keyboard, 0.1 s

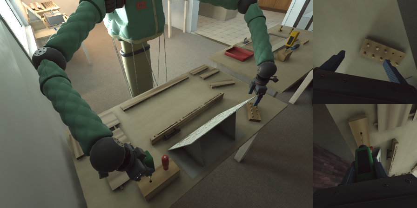R -75 550 253, 36 90 26, -57 -1 82, 42. L 573 707 748, 0 100 0, -15 0 -99, 104. Base. Camera 782, -5 69 72, 100 7 0

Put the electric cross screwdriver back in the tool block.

R> f5 x10
